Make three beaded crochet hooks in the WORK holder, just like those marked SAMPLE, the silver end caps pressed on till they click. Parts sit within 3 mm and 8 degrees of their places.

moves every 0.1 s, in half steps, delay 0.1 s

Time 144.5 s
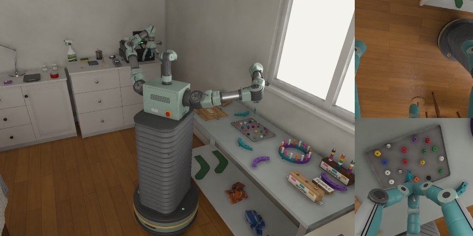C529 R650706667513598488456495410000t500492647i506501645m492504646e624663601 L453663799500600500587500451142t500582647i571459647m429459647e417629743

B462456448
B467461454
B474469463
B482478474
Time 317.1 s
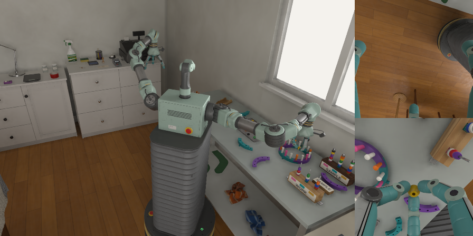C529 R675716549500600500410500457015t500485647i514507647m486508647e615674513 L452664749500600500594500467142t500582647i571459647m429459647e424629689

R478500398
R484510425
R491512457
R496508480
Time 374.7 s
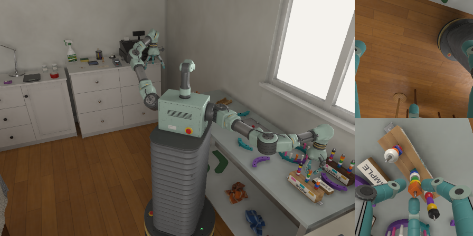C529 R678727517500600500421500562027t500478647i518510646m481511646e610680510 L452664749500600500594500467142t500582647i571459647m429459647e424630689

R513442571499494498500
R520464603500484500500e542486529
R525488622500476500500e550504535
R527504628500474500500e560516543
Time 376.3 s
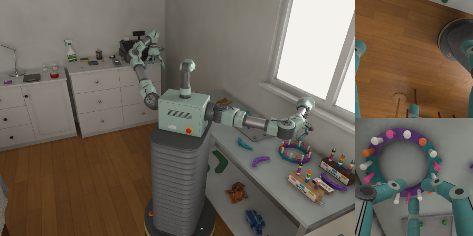C529 R688728601500600499402500518027t500478647i518510646m481510646e646681549 L452664749500600500594500467142t500582647i571459647m429459647e424630689

R455522624502474499500
R446522620502474499500
R440522615502474499500
R435526613500474500500
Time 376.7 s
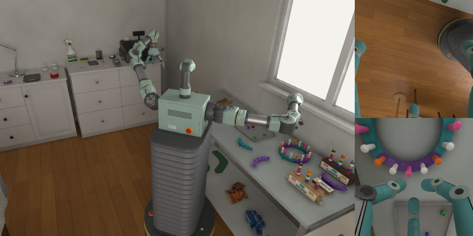C529 R682732620500600499400500504027t500478647i518510646m481510646e650682558 L452664749500600500594500467142t500582647i571459647m429459647e424630689

R433530611500472500500
R432536609500468500500
R436546602502470499500
R443556590502480499500
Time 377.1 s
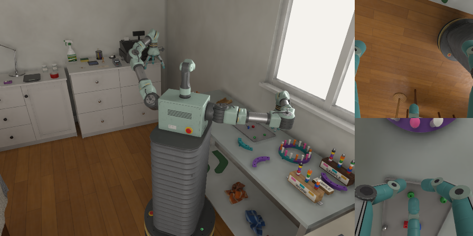C529 R669739643500600499401500484027t500478647i518510646m481510646e654684577 L452664749500600500594500467142t500582647i571459647m429459647e424630689

R455560567
R473554541
R487538518
R495518506
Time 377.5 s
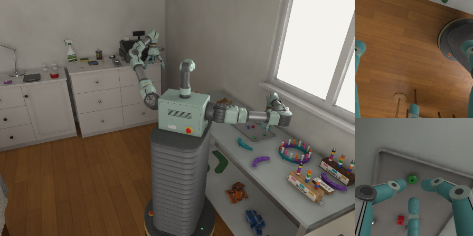C529 R662748654500600499402500478027t500478647i518510646m481510646e654686584 L452664749500600500594500467142t500582647i571459647m429459647e424630689

hold
hold
hold
R499508498501500502500
R500520500
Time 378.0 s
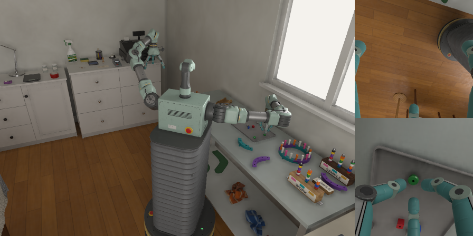C529 R662751655500600500402500478027t500478647i518510646m481510646e654687585 L452664749500600500594500467142t500582647i571459647m429459647e424630689

R500530500
R500534500e500504508
R499530498
R499522498
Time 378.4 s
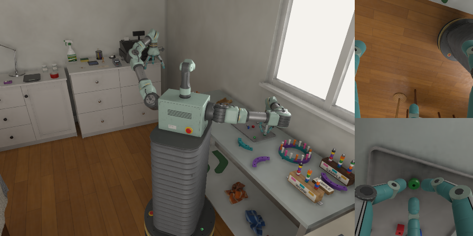C529 R662756655499600500402499478027t500478647i518510646m481510646e654688586 L452664749500600500594500467142t500582647i571459647m429459647e424630689

hold
hold
hold
Rt500505500i496498500m504498500
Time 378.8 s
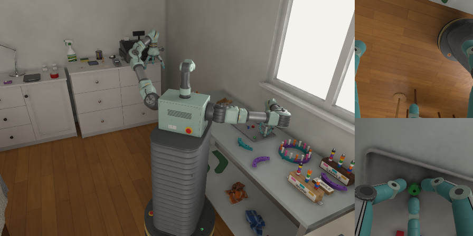C529 R662759655500600500402500478027t500479647i518510646m481510646e654689586 L452664749500600500594500467142t500582647i571459647m429459647e424630689

hold
Rt500506500i496498500m504498500
R498500499t500505500i496498500m504498500
Rt500505500i496498500m504498500
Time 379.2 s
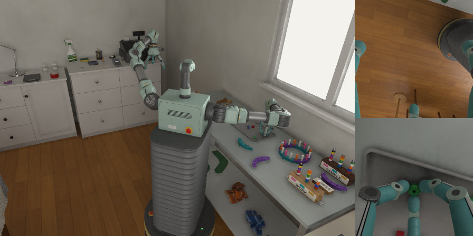C529 R662759655500600500402500478017t500484647i514509647m485508647e654689586 L452664749500600500594500467142t500582647i571459647m429459647e424630689

Rt500501499i499499499m501499499
Rt500503498i496497497m504497497
hold
R499490498m504498498
R499472496
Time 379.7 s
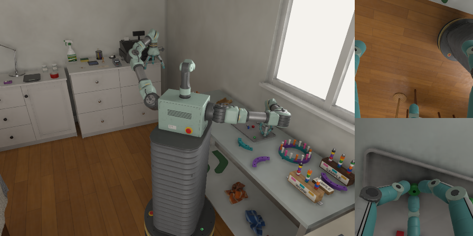C529 R662759655500600500402500478015t500485647i514508646m486508646e654689586 L452664749500600500594500467142t500582647i571459647m429459647e424630689

R504442491
R510414478
R523402456500502500500
R537408429500510500500
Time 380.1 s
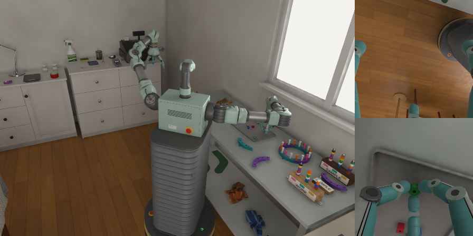C529 R663751654500600500402499478015t500485647i514508646m486508646e654686584 L452664749500600500594500467142t500582647i571459647m429459647e424630689

R552426406500516500500
R558444391500522500500
R562458386500524500500
R564466385500526500500
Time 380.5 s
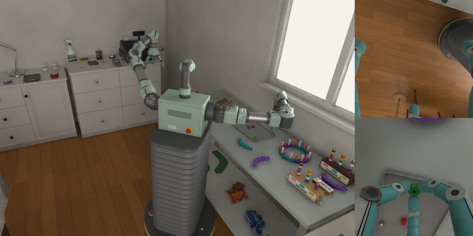C529 R673737637500600500401500488015t500485647i514508646m486508646e652682567 L452664749500600500594500467142t500582647i571459647m429459647e424630689

R564470383500524500500
R561472380500522500500
R554472378498522501500
R548474373498522499500
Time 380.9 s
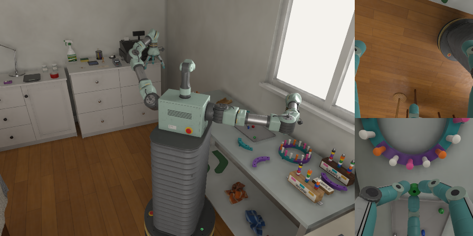C529 R684732616499600501400499502015t500485647i514508646m486508646e648682554 L452664749500600500594500467142t500582647i571459647m429459647e424630689

R542474371499522498500e473500437
R533474370499520498500e469500438
R524474370500520500500e469496443
R518474368498520501500e464488442
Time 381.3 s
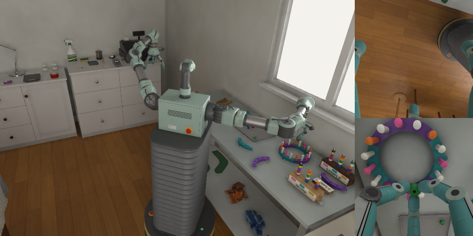C529 R692728594500600500401500516015t500485647i514508646m486508646e642681543 L452664749500600500594500467142t500582647i571459647m429459647e424630689

R511474366498520501500e462488442
R504474365500520500500
R498474365500520500500
R492476365499520498500
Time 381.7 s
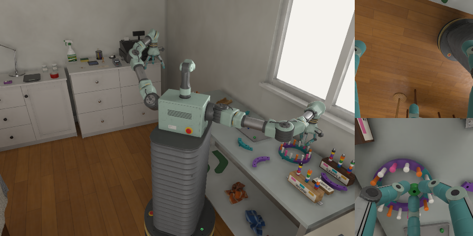C529 R694724573499600500404499526015t500485647i514508646m486508646e637679535 L452664749500600500594500467142t500582647i571459647m429459647e424630689

R485476365498520499500e453484447
R482476366498518499500e452484451
R478476367500518500500e454482455
R476478367500518500500e455482459
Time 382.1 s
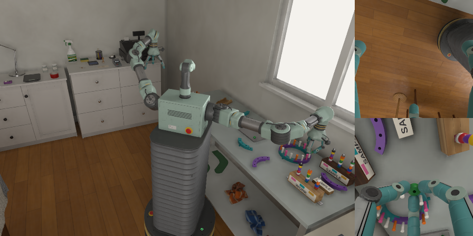C529 R692720546500600500408500539015t500485647i514508646m486508646e626676523 L452664749500600500594500467142t500582647i571459647m429459647e424630689

R475478366500520500500e461480466
R475482366498522501500
R476486367498522501500
R478490373500518500500
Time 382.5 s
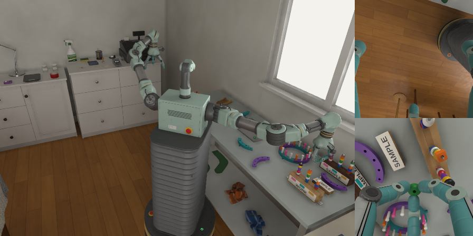C529 R688717523499600500413499550015t500485647i514508646m486508646e619672517 L452664749500600500594500467142t500582647i571459647m429459647e424630689

R479500394500514500500
R486510423
R491512455
R494508481
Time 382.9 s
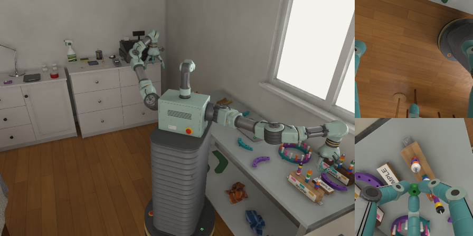C529 R685717506499600501418499557015t500485647i514508646m486508646e618671516 L452664749500600500594500467142t500582647i571459647m429459647e424630689

hold
hold
hold
R494506495499500498500
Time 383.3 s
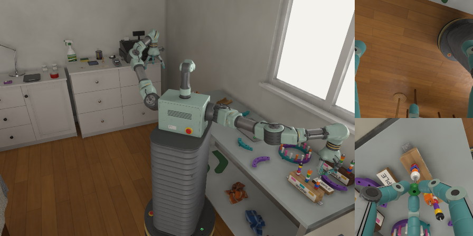C529 R685718504499600500418499557015t500485647i514508646m486508646e617671516 L452664749500600500594500467142t500582647i571459647m429459647e424630689

R494514493
R494518495e490524493
R496516501499500498500t500504498m503499499
R497514503
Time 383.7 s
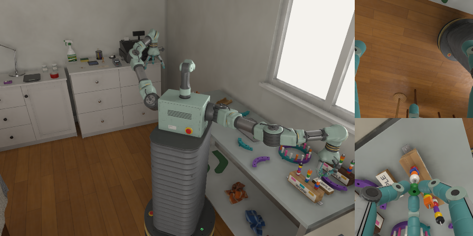C529 R684721503500600500418500557015t500485647i514508646m486508646e616675514 L452664749500600500594500467142t500582647i571459647m429459647e424630689

R499514502
R498508501
hold
hold
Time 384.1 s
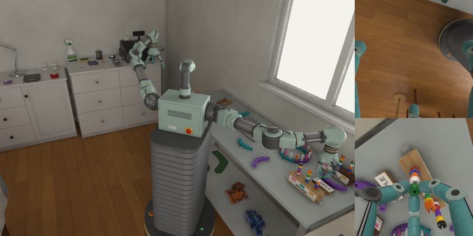C529 R684724504500600500418501557015t500485646i514508646m486508646e616676514 L452664749500600500594500467142t500582647i571459647m429459647e424630689

hold
R498506499
R498512499
R498516499
R497514497
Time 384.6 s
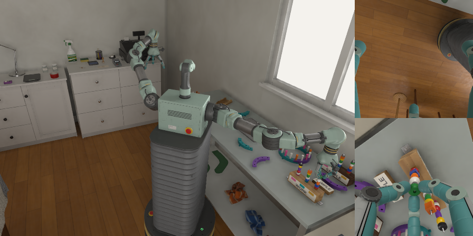C529 R684725504500600499418501557015t500486646i514508646m486508646e616677514 L452664749500600500594500467142t500582647i571459647m429459647e424630689

hold
hold
R498498499
hold
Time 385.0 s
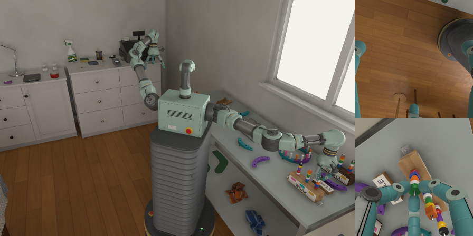C529 R684727504500600500418501557015t500486646i514508646m486508646e615678513 L452664749500600500594500467142t500582647i571459647m429459647e424630689

hold
Rt500501499i498499499m502499499
Rt500501500i499500500m501500500
Rt500499500i501501500m499501500
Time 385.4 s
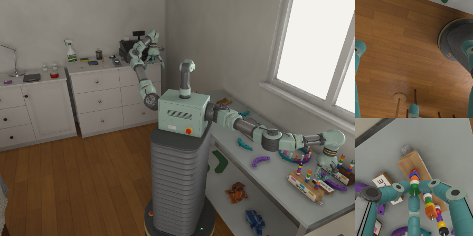C529 R684727504500600500418501557016t500485646i514508646m486508646e615679513 L452664749500600500594500467142t500582647i571459647m429459647e424630689

Rt500497500i503501500m497502500
hold
Rm498501500
Rt500498500m499500500
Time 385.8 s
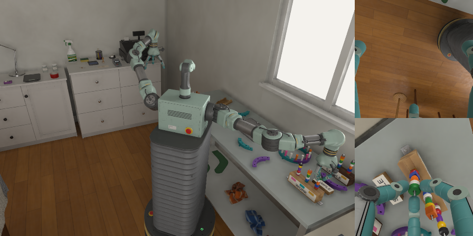C529 R684727504500600500418501557022t500482646i517510646m483510646e615678513 L452664749500600500594500467142t500582647i571459647m429459647e424630689

hold
R498486499
R498468499
R499452517t500499500
R504442549
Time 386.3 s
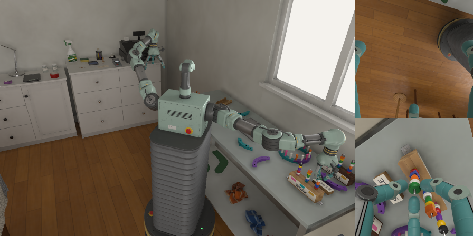C529 R684725504500600499418501557023t500481646i517510646m483510646e616677514 L453664749500600500594500467142t500582647i571459647m429459647e424630689

R508450585500496500500e512480511
R512468613500488500500e517494514
R514488627502482499500e528508519
R514502633502482499500e534514523
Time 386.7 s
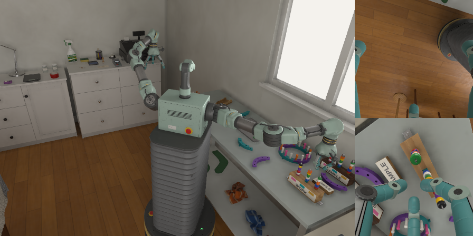C529 R686717516501600499416501555024t500480646i517510646m483510646e617673515 L452664749500600500594500467142t500582647i571459647m429459647e424630689

R514508633502484499500e538518529
R513510636500484500500e544516537
R514512633500484500500e550518544
R514512633500486500500e552518549
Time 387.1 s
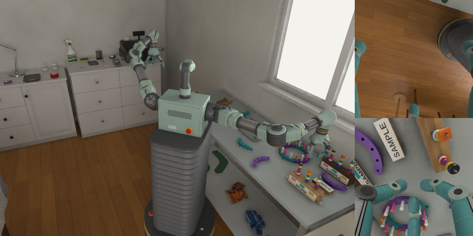C529 R689718540501600499411501545024t500480646i517510646m483510646e623676520 L452664749500600500594500467142t500582647i571459647m429459647e424630689

R514512633502486499500e559516558
R512514634502486499500e555518561
R508512635502484499500e558516569
R504512634500484500500
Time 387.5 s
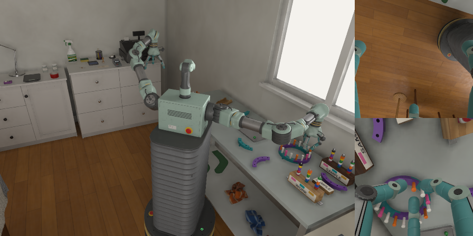C529 R692722567501600500407501536024t500480646i517510646m483510646e635679532 L453664749500600500594500467142t500582647i571459647m429459647e424630689

R500512635500484500500
R498514634500484500500
R493514633502484499500
R491514634502484499500
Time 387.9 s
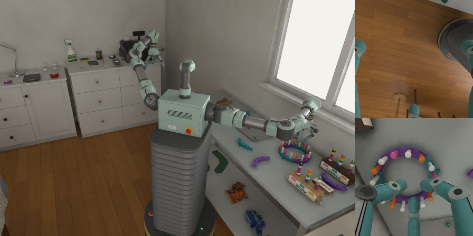C529 R693725591500600499404501527024t500480646i517510646m483510646e644680546 L452664749500600500594500467142t500582647i571459647m429459647e424630689

R485514634502484499500
R480514633500484500500
R476514632500484500500
R472512631500484500500
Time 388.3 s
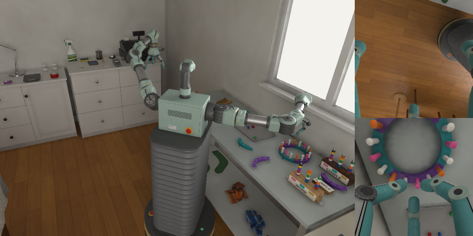C529 R691727612500600499402500518024t500480646i517510646m483510646e649681557 L452664749500600500594500467142t500582647i571459647m429459647e424630689

R467514630502484499500
R461514630502484499500e519502601 Le505498503
R456514627502484499500
R452512627502484499500
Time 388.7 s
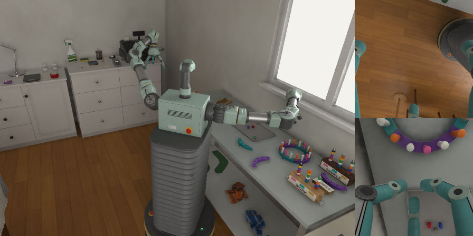C529 R686731636500600499400500509024t500480646i517510646m483510646e653682574 L452664749500600500594500467142t500582647i571459647m429459647e424630689

R449514623500484500500
R444516623500482500500
R442516623500482500500
R442516623502482499500
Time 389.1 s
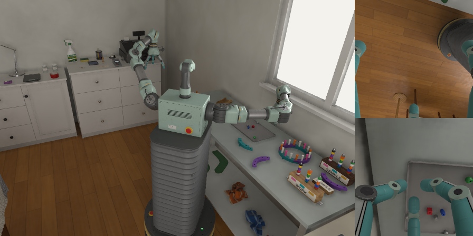C529 R677734658500600499400500498024t500480646i517510646m483510646e655683592 L452664749500600500594500467142t500582647i571459647m429459647e424629689

R444520621502482499500
R444526621502480499500
R446536614499480498500
R451546604499486498500
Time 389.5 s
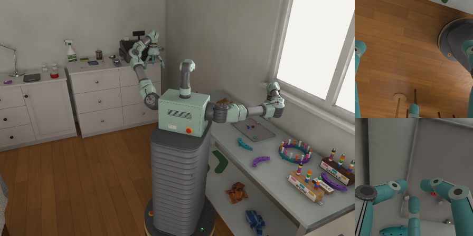C529 R668738680500600500401500487024t500480646i517510646m483510646e652685612 L452664749500600500594500467142t500582647i571459647m429459647e424629689

R461552580502492499500
R475550551502496499500
R488536522
R495518506
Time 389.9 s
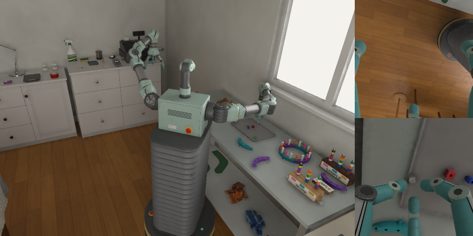C529 R660748697500600499402500480024t500480646i517510646m483510646e645690628 L452664749500600500594500467142t500582647i571459647m429459647e424629689

hold
hold
hold
R499508498
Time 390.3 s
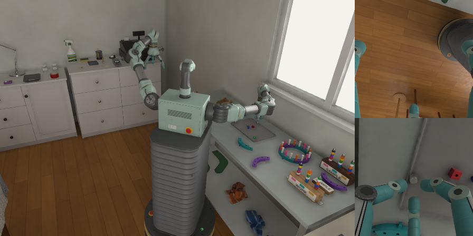C529 R660749697501600500402501480024t500480646i517510646m483510646e645691628 L452664749500600500594500467142t500582647i571459647m429459647e424629689

R502518499501500502500
R501530498
R499534498
R498530499
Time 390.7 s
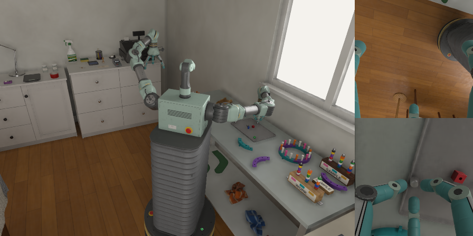C529 R661753697500600500402500480024t500480646i517510646m483510646e645693628 L452664749500600500594500467142t500582647i571459647m429459647e424629689

R498522499
R499510498
hold
hold
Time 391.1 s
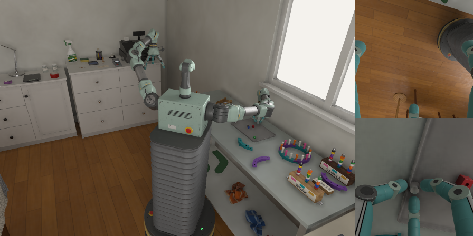C529 R661757697500600500402500480024t500480646i517510646m483510646e644695628 L452664749500600500594500467142t500582647i571459647m429459647e424629689

R497498497
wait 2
Rt500503500i497498500m503498500
Rt500504500i496498500m504498500
Rt500504500i496498500m504498500
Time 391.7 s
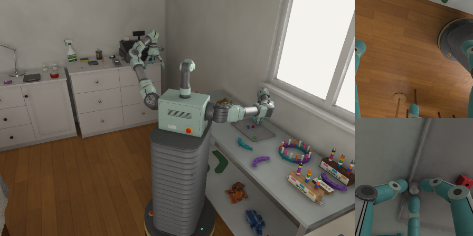C529 R660757697500600500402500480019t500482646i515508646m485509646e645695628 L452664749500600500594500467142t500582647i571459647m429459647e424629689

Rt500504500i496498500m504498500
Rt500504500i496498500m504498500
Rt500504500i496498500m504497500
Rt500500501i499500500m501499500
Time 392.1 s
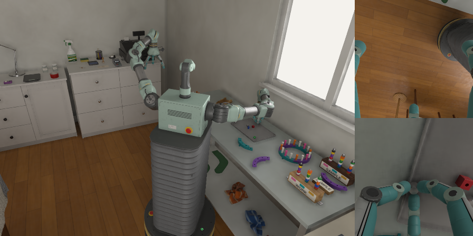C529 R660757697500600500402500480011t500486647i512507647m488507647e645695628 L452664749500600500594500467142t500582647i571459647m429459647e424629689

R499498498t500502498i495497497m504497497
R499496498t500505497i493496495m507496495
R499480498i493496496m507496496
R501458496t500505498
R507430481i496498499m504498499
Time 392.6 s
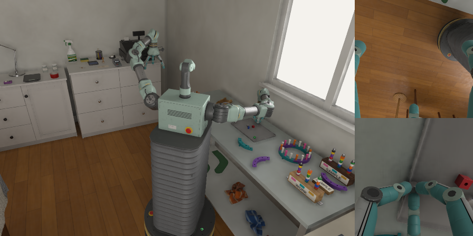C529 R660757697500600500402500480006t500488645i509505645m491505645e645695628 L452664749500600500594500467142t500582647i571459647m429459647e424629689

R514410463i497499499m503499499
R528410431500498500500t500499502i502501502m499501502
R537424406500496500500t500500502i500500502m500500502
R546442387500494500500t500502502i499500502m501500502
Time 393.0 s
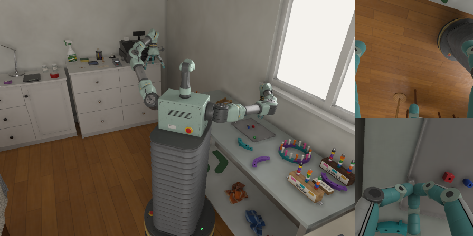C529 R663743692500600500402500480001t500490645i507504645m493504645e648688622 L452664749500600500594500467142t500582647i571459647m429459647e424629689

R550454379500494500500t500504501i497499501m503498501
R549466383500494500500t500505500i496498500m504498500
R533478420t500503498i496498498m504498498
R513490461t500505497i494496496m507496496
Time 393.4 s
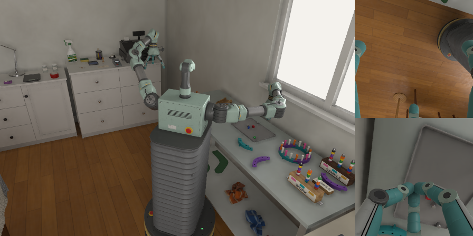C529 R672735672500600501403501476000t500492648i507504647m493504648e653683603 L452664749500600500594500467142t500582647i571459647m429459647e424629689

Ri493496496
Rt500505498i494497497
hold
Rt500505498
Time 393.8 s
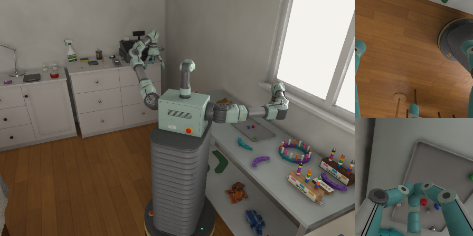C529 R674734667500600500403500475000t500492647i507504647m494504647e654682599 L452664749500600500594500467142t500582647i571459647m429459647e424629689

hold
R493498510500498500500t500502499i497498498m503498498
R485502527500494500500t500495499i504502499m496502499
R473508556500490500500t500489500i509505500m490505500
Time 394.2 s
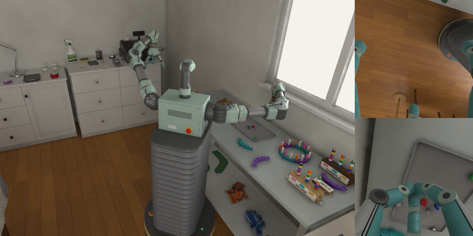C529 R673734667500600500403500475000t500492647i507504647m494504647e654682600 L452664749500600500594500467142t500582647i571459647m429459647e424629689

R463512582500486500500t500489500i510506500m490506500
R454516601500480500500
R450520608500478500500
R454536599500480500500
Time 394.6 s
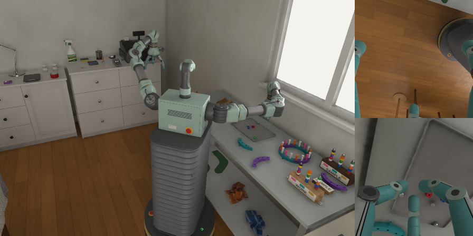C529 R668736680500600500405500467021t500481647i516509647m485509647e652683612 L452664749500600500594500467142t500582647i571459647m429459647e424629689

R461552582500484500500
R474558553
R486550529502496499500
R495530510
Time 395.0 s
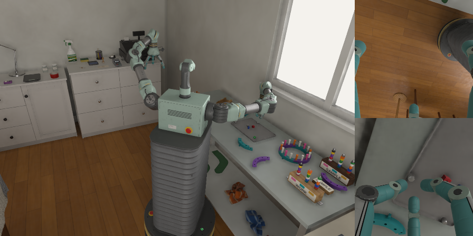C529 R661746697500600499409499458024t500480647i517510647m483510647e645688628 L452664749500600500594500467142t500582647i571459647m429459647e424629689

hold
hold
R499498496
hold
